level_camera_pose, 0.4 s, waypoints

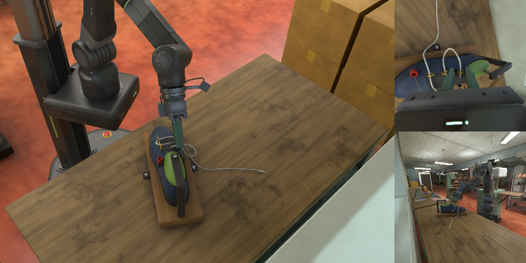R -23 810 706, 12 83 -54, 18 -56 -81, 25. Camera 946, 3 74 68, 100 -3 0
R494702427512583446518444419025

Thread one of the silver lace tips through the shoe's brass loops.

R491703425512583445518444419025
